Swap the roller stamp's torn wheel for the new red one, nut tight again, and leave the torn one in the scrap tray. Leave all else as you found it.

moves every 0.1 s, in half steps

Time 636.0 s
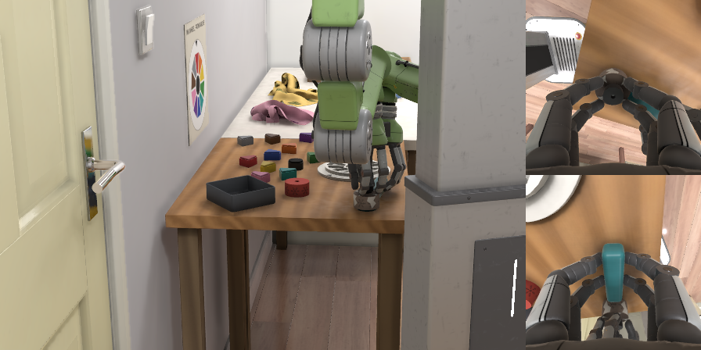C516 R562643723493598480594500466020t518482646i518519646m482519646r482482645e606580669 L552635696500600500477500597026t519521647i518479647m482479647r482522647e533590623

L501498497500614500500t500495500i500505500m500505500r500495500
L501500497500614500500t500495500i500505500m500506500r500495500
L502500499502608499500t500495500i500505500m500506500r500495500
L502498499502586499500t500495500i500505500m500506500r500495500
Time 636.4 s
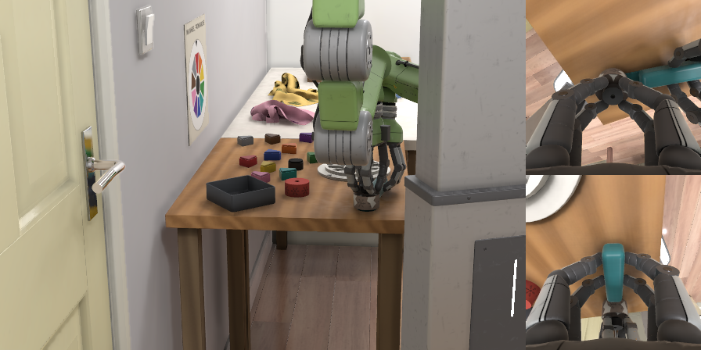C516 R562643723493598480594500466020t518482646i518519646m482519646r482482645e606580669 L552635696501600500562500579012t519513647i518486647m482487647r482515647e533591623

L501498497501556502500t500495500i500505500m500506500r500495500
L501498497501506502500t500495500i500506500m500506500r500495500
L499500498500460500500t500495500i500506500m500506500r500495500
L499500498500422500500t500494500i500506500m500506499r500495500
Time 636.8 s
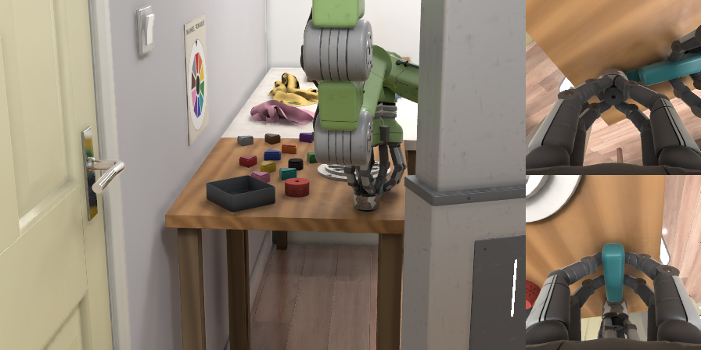C516 R562643723493598480594500466020t518482646i518519646m482519646r482482645e606580669 L552635695500600500563500577002t519509647i518491647m482491648r482510647e533591623

L502498499500398500500i500505500r500495500e499502503
Ri500454470r500545468 L502498499500388500500t500496498i500506498m500508497r500495498
L502500499500386500500t500492496i500512495m500513495r500489496
L501500497500386500500t500488495i500517492m500518492r500485493
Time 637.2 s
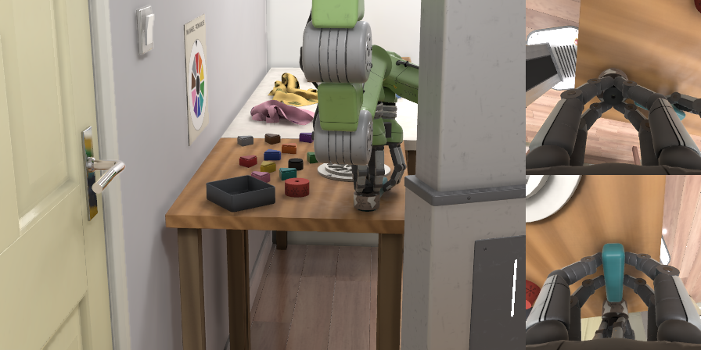C516 R562643723493598480594500466020t518482646i518519646m482519646r482482645e606581669 L552635695500600500480500598000t519507647i518493647m482493648r482507647e533591623

L501498497500386500500t500488495m500518492
L499498498500386500500
L500498500500386500500t499491495i500514493m500516492
L502498499500386500500t499491496m500514493r500487494
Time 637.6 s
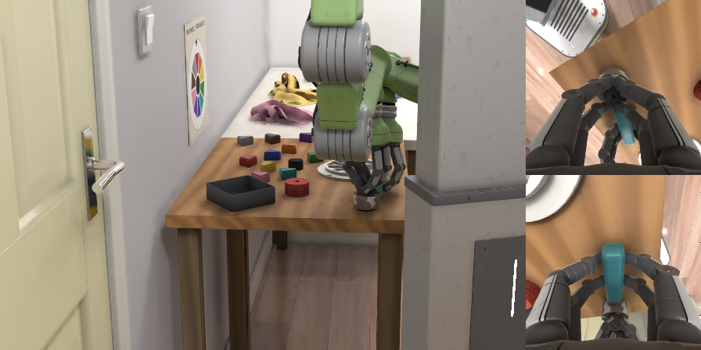C516 R562643723493598480594500466020t518483646i518519646m482519646r482482645e606581669 L552635696500600500414500551000t519505647i518495647m482494647r482506647e533589623

L502498499500386500500m500515493
L501498497500386500500
L501498497500386500500
L499500498500386500500
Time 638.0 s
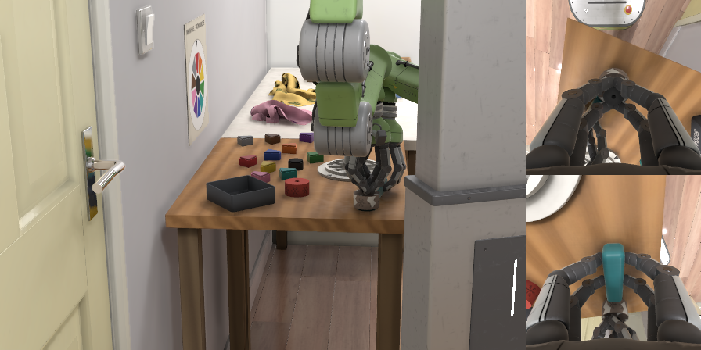C516 R562643723493598480594500466020t518483646i518519646m482519646r482482645e606581669 L552635695500600500402500480000t519505647i518495647m482494647r482506647e533587622

L499500498500386500500
L502498499500386500500
L502498499500386500500
L501498497500386500500
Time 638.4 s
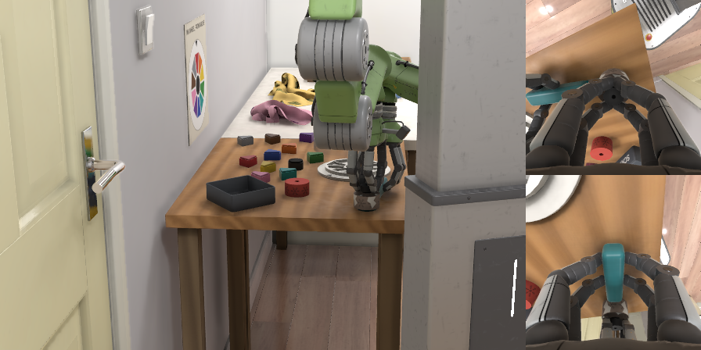C516 R562643723493598480594500466020t518482646i518519646m482519646r482482645e606581669 L552635696500600500458500409000t519505647i518495647m482494647r482506647e533584622

L501498497500386500500
L501498497500386500500
L501498497500386500500
L501498497500386500500
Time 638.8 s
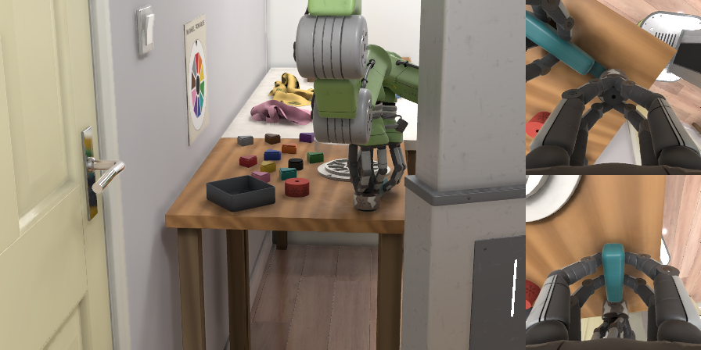C516 R562643723493598480594500466020t518482646i518519646m482519646r482482645e606581669 L552635695500600500530500405000t519505647i518495647m482494647r482506647e533581621

L501498497500386500500
L502498499500386500500
L500498500501386502500i500513494m500514493r500488494
L502498499501388502500t500497497i500506496m500507495r500494496
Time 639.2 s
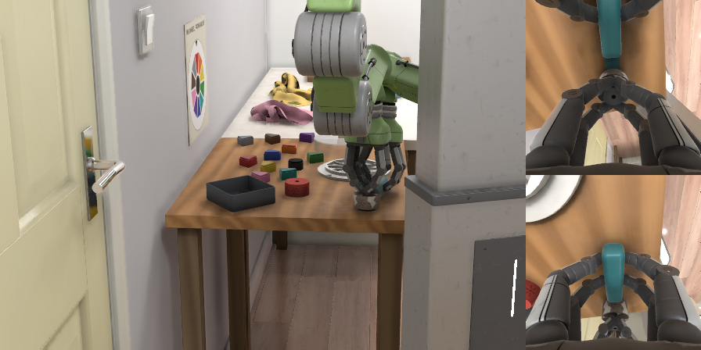C516 R562643723493598480594500466020t518482646i518519646m482519646r482482645e606581669 L552635696500600500595500468000t519505647i518495647m482494647r482506647e533578621

L501498497500394500500t500508499i500493499m500494498r500506499
L501498497500432500500t499515500i500485500m500486500r500514500
Lt499515500i500484500m500485500r500515500
L501498497500496500500i500485501m500486501r500513501
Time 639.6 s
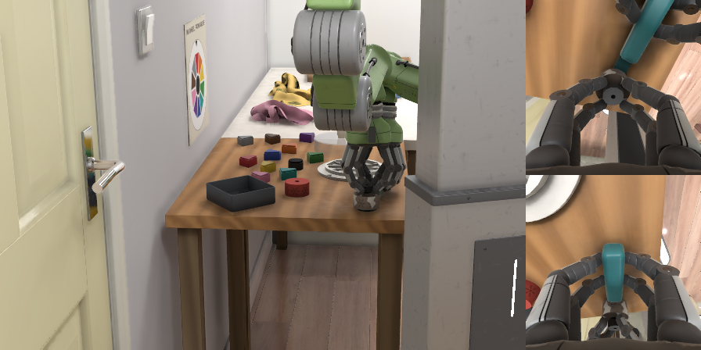C516 R562643723493598480594500466020t518483646i518519646m482519646r482482645e606581669 L552635695500600500600500508023t518521646i518481646m482481646r482519646e533575621

Lt500503500i500494500m500494500r500505500
Li500499500m500499500
L502500499500508500500r500499500
L502500499500548500500
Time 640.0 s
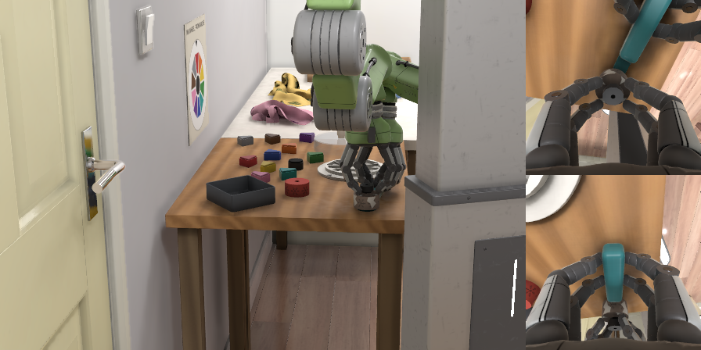C516 R562643723493598480594500466020t518483646i518519646m482519646r482482645e606581669 L552635695500600500600500502028t518522646i518478646m482478647r482522646e533575621

Rm500454468 L502500499500590500500
L499500498500608500500
L499498498502612499500
L501498497500614500500
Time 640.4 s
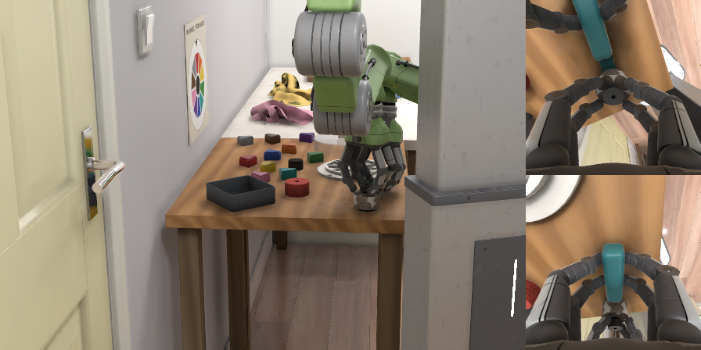C516 R562643723493598480594500466020t518483646i518519646m482519646r482482645e606581669 L552635695500600500572500430028t518522646i518478646m482478647r482522646e533577621

Re499496503 L502498499500614500500e501518504
L502500499500614500500
L501500497500614500500
L501498497500614500500
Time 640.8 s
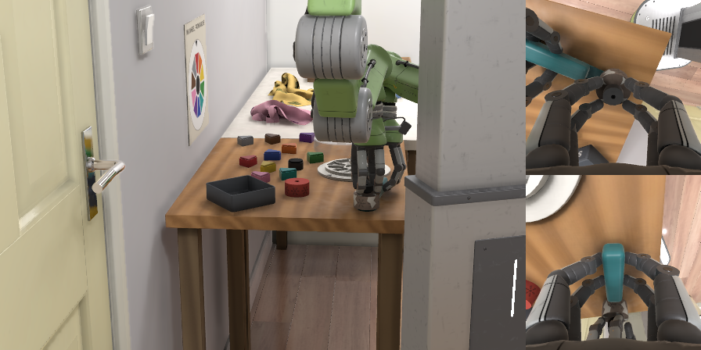C516 R562643723493598480594500466020t518483646i518519646m482519646r482482645e606580669 L552635695500600500496500400028t518522646i518478646m482478647r482521646e533581621

L502498499500612500500
L500498500500612500500
L499500498500614500500
L501500497500614500500
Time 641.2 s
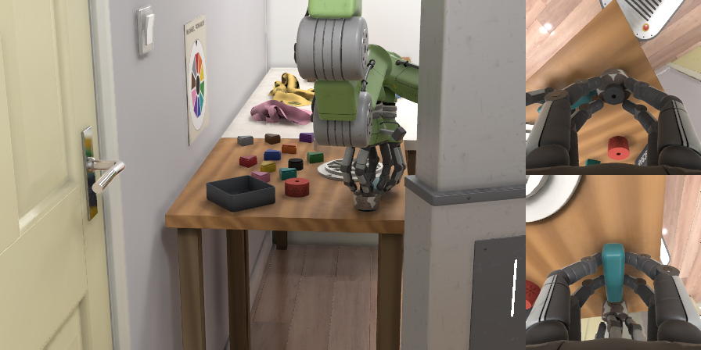C516 R562643723493598480594500466020t518483646i518519646m482519646r482482645e606580669 L552635696500600500423500436028t518522646i518478646m482478647r482521646e533582622

L501500497500614500500
Re499496503 L502498499500612500500e501518504
L502498499500612500500
L501500497500614500500
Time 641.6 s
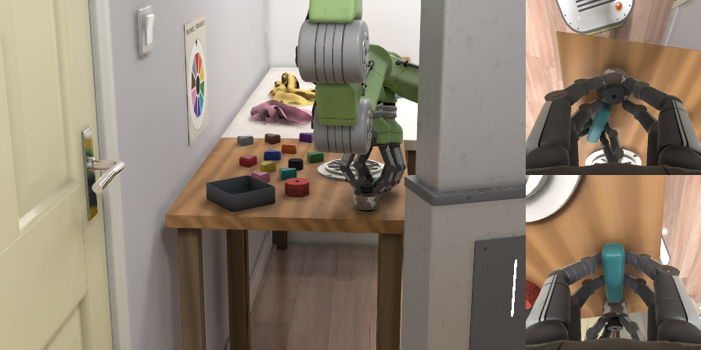C516 R562643723493598480594500466020t518483646i518519646m482519646r482482645e606580669 L552635696500600500400500503028t518522646i518478646m482478647r482521646e533586622

L499500498500614500500
L500498500500614500500
L502498499500614500500
L501500497500614500500
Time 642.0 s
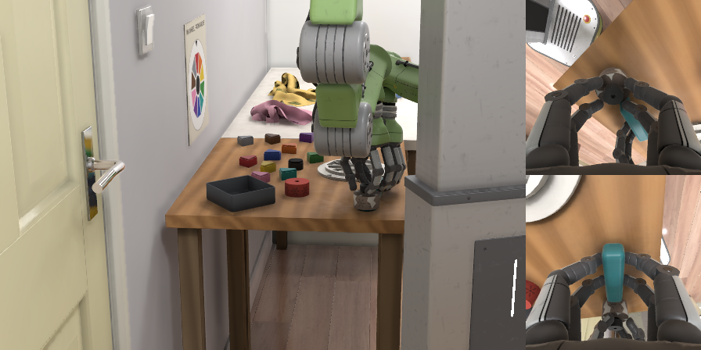C516 R562643723493598480594500466020t518483646i518519646m482519646r482482645e606580669 L552635696500600500436500576028t518522646i518478646m482478647r482521646e533587622

L501498497500614500500t500497500i500502500m500503500r500498500
L501498497500612500500t500495500i500505500m500505500r500496500
L502498499502612499500m500505500
L501500497502614499500t500495500i500505500m500505500r500496500
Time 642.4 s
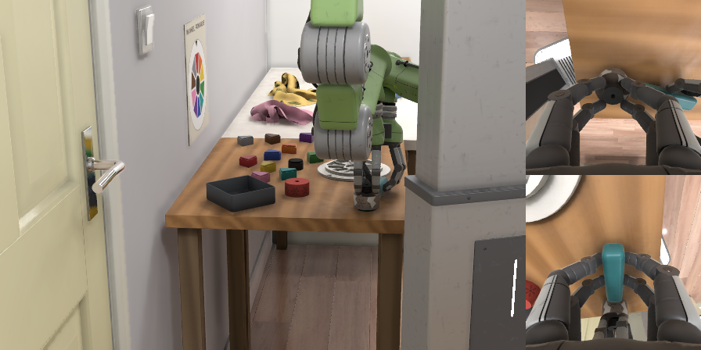C516 R562643723493598480594500466020t518483646i518519646m482519646r482482645e606580669 L552635696500600500523500597019t518517646i518482646m482483647r482518646e533589623

L499500498500610500500t500495500i500505500m500505500r500496500
L499498498500582500500t500495500i500505500m500505500r500496500
L501498497500544500500t500495500i500505500m500505500r500496500
L502498499501498502500t500495500i500505500m500505500r500496500
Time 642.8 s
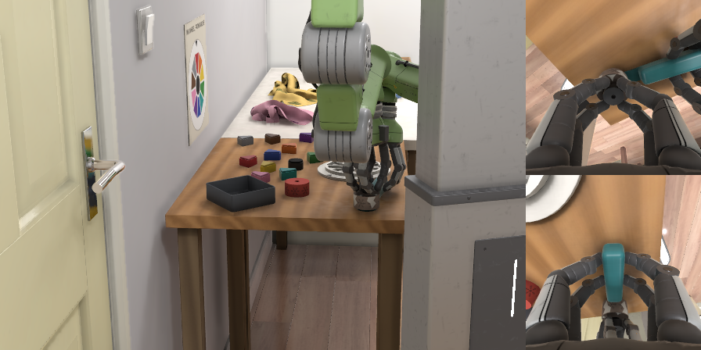C516 R562643723493598480594500466020t518483646i518519646m482519646r482482645e606580669 L552635695500600500566500575007t518511647i518488647m482488647r482514646e533590623

L502498499501456502500t500495500i500505500m500505500r500496500
L501498497500420500500t500495500i500505500m500505500r500496500
L501500497500398500500t501500500i500505500m500501499r500501500
Re499496503 L501500497500388500500t500498499i500502499m500503498r500499499e500498500
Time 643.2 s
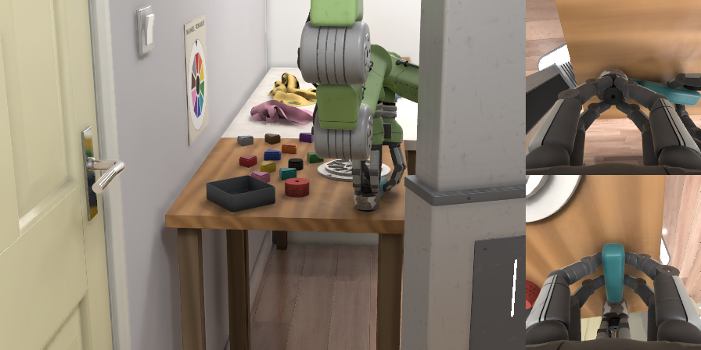C516 R562643723493598480594500466020t518482646i518519646m482519646r482482645e606580669 L552635695500600500511500599001t519509647i518492647m482490647r482512646e533589623

L501500497500388500500t500494497i500507496m500509496r500493497
L500500500500386500500t500490496i500510495m500513495r500488496
L502498499500386500500t500490495i500512494m500515494r500486494
L502498499500386500500r500488495
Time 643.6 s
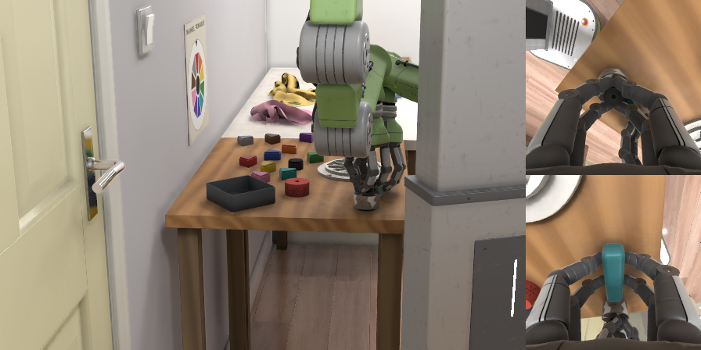C516 R562643723493598480594500466020t518482646i518519646m482519645r482482645e606580669 L552635695500600500434500575000t519506646i518493646m482493646r482508645e533587622

L501498497500386500500i500512494
L501498497500386500500
Re499496503 L500498500500388500500i500512495e500496500
L500498500501386502500
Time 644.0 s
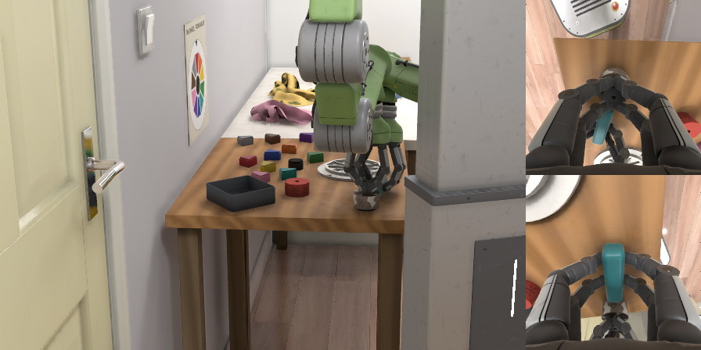C516 R562643723493598480594500466020t518483646i518519646m482519645r482482645e606579669 L552635696500600500400500502000t519506646i518493646m482494646r482508645e533585622

L502498499501386502500
L501498497500386500500
L501498497500386500500
L501498497500386500500
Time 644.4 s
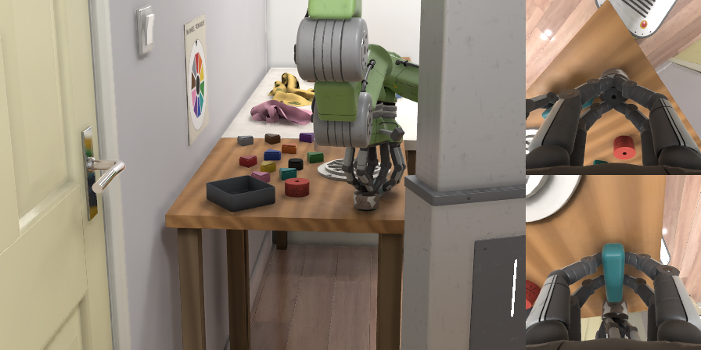C516 R562643723493598480594500466020t518482646i518519646m482519645r482482645e606579669 L552635696500600500432500427000t519506646i518493646m482494646r482508645e533583622

L501498497500388500500e500494500
L499498498500388500500
L501500497500386500500
L501498497500386500500
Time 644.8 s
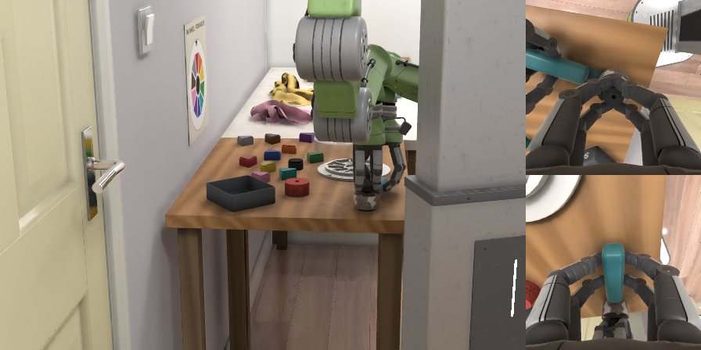C516 R562643723493598480594500466020t518482646i518519646m482519645r482482645e606579669 L552635696500600500509500400000t519506646i518493646m482494646r482508645e533581621

Rt500534481i500454471 L501498497500386500500
Re499496503 L501498497501386502500e500492500
L501498497501386502500
L502498499500386500500
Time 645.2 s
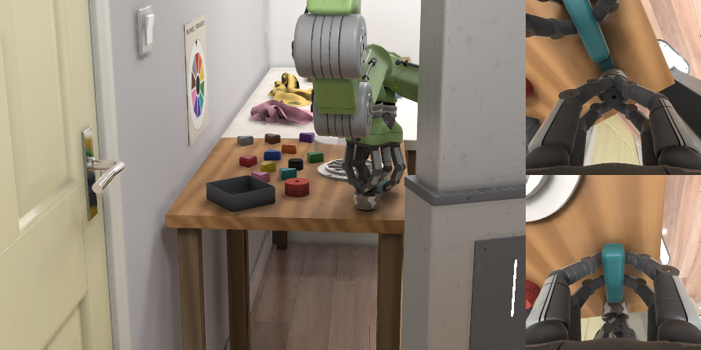C516 R562643723493598480594500466020t518482646i518519646m482519645r482482645e606579669 L552635695500600500580500440000t519506646i518494646m482494646r482508645e533578621

L502498499500386500500t499492497
L502498499500386500500t499497498i500505497m500505497r500496498
L501498497501394502500t499507500i500494500m500494500r500506501
Re499496503 L501498497501434502500t500514501i500486501m500486501r500513502e500498500
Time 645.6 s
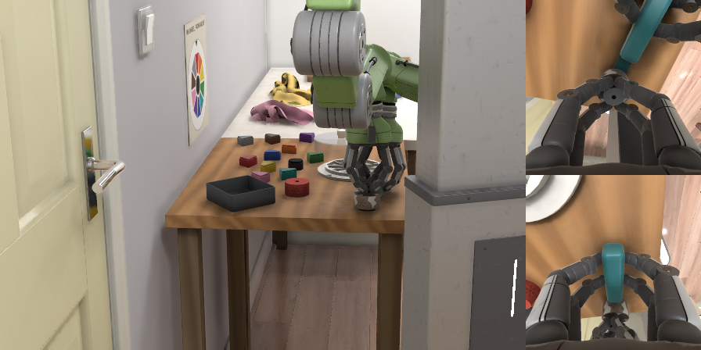C516 R562643723493598480594500466020t518482646i518519646m482519645r482483645e606579669 L552635695500600500599500513002t519510646i518492645m482491646r482510645e533574621

L501498497500476500500t500514501i500485502m500485501r500514502
Lt500510501i500486501r500512501
R500496500 Lt500503500i500494500m500495500r500505500
Li500499500m500499500r500501500
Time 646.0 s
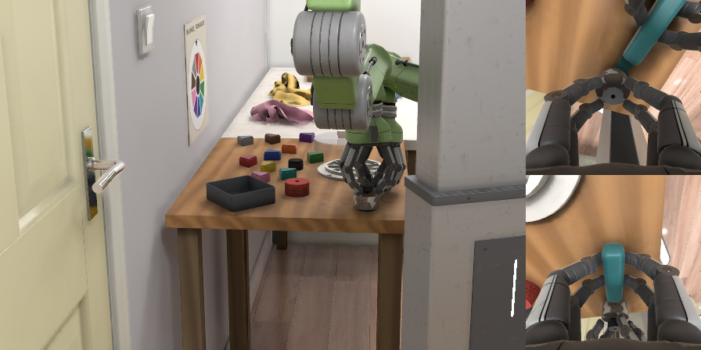C516 R562643723493598480594500466020t518483646i518519646m482519645r482482645e606579669 L552634695500600500599500517029t519522647i518477647m482478647r482522647e533575621

Lr500499500
L500500500502524499500t500505500i500495500m500495500r500505500
L500500500502568499500t500506500i500495500m500494500
L502500499500602500500m500495500
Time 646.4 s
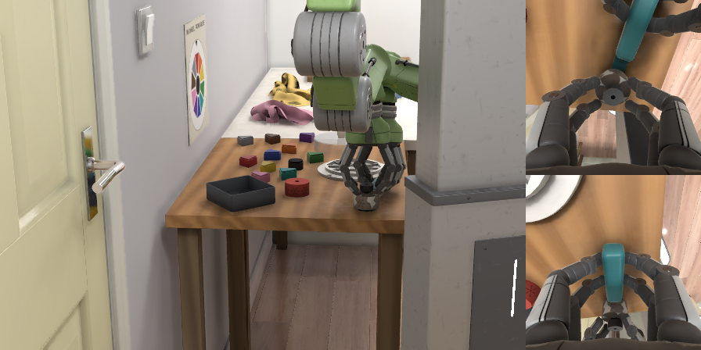C516 R562643723493598481594500466020t518483646i518519646m482519645r482482645e606579669 L552635696500600500599500485037t519527647i518474647m482474647r482526647e533576621

L501500497500612500500
L501500497500614500500
L498500497500614500500
Re499496503 L496500498500614500500e500520500
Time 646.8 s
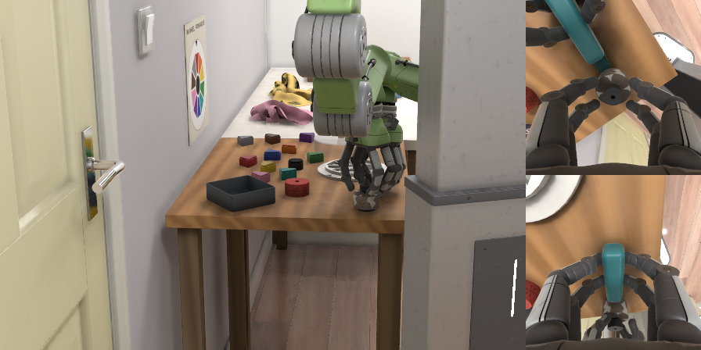C516 R562643723493598481594500466020t518483646i518519646m482519645r482482645e606579669 L552635695500600500555500416039t519528647i518473647m482472647r482527647e533578621

L494498499502614499500
L496498501502612499500
L497498502500612500500
L498498504500614500500
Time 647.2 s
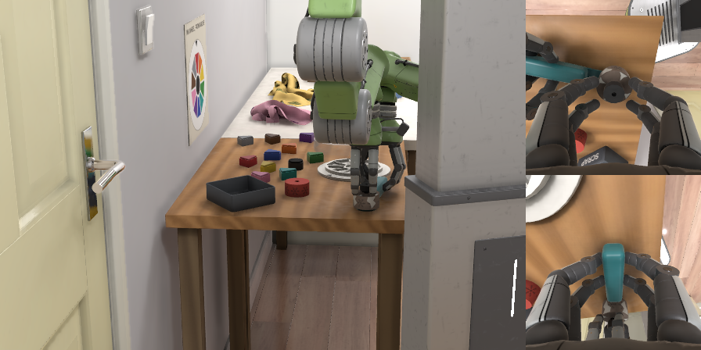C516 R562643723493598481594500466020t518483646i518519646m482519645r482482645e606578669 L551635696500600500486500401039t519528647i518473647m482472647r482527647e533581621

L499500506500614500500
L502498506500614500500
L504500507500614500500
L506498506501614502500
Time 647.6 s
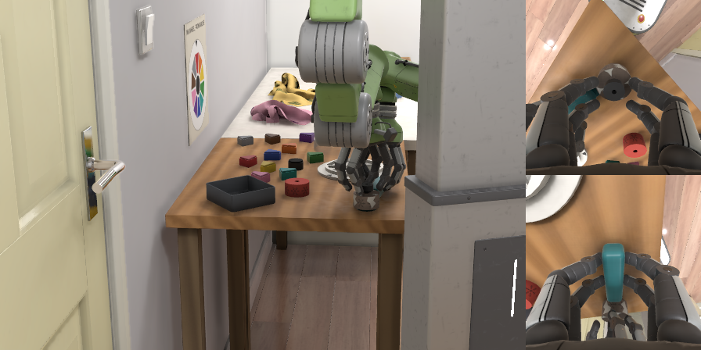C516 R562643723493598481594500466020t518483646i518519646m482519645r482482645e606578669 L551635698500600500411500454039t519528647i518473647m482472647r482527647e533583623

Re499496503 L509498506501614502500e503516512
L509498503500614500500
L513498501500614500500
L514498500500612500500
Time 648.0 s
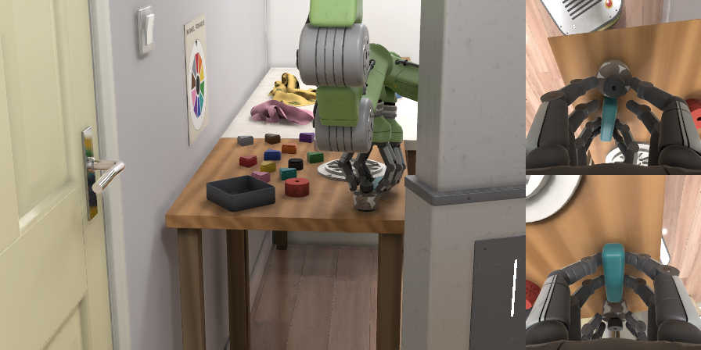C516 R562643723493598481594500466020t518483646i518519646m482519645r482482645e606578669 L554635699500600500406500535039t519528647i518473647m482472647r482527647e534586625

L514500496500612500500
L514500493500614500500
L514500488500614500500
L512498485500614500500
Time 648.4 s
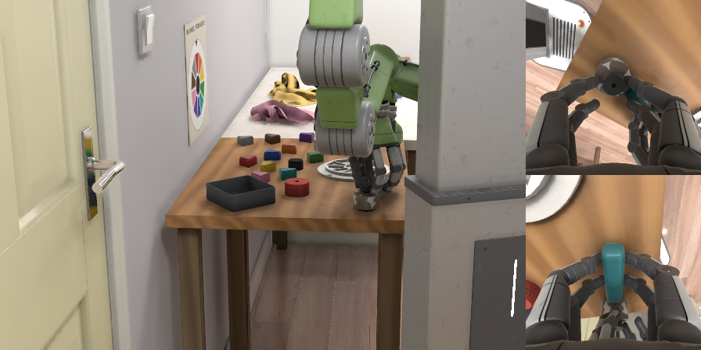C516 R562643723493598481594500466020t518483646i518519646m482519645r482482645e606578669 L556635697500600500463500593039t519528647i518473647m482472647r482527647e534588625

L507498481500614500500
L501500480500612500500
L497500481499612498500
L494498484500600500500t500494500i500505500m500505500r500495500
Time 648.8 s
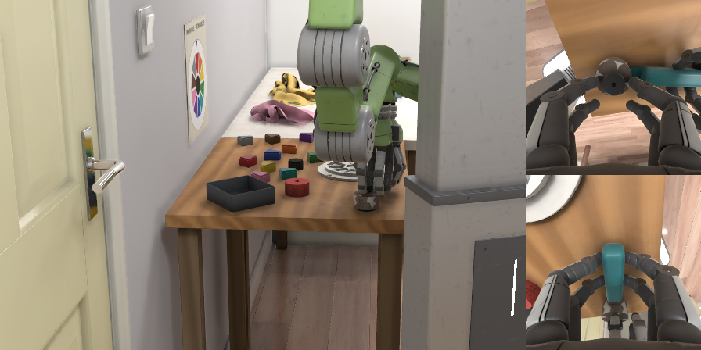C516 R562643723493598481594500466020t518483646i518519646m482519645r482482645e606578669 L556635694500600500543500590039t519528647i518473647m482473647r482527647e534590622

L495498489500580500500
L497500492500550500500t500494500i500505500m500505500r500495500
L498500497500522500500t500498499i500503499m500503499r500497499
L500498500500492500500t500495498i500508498m500508498r500492498
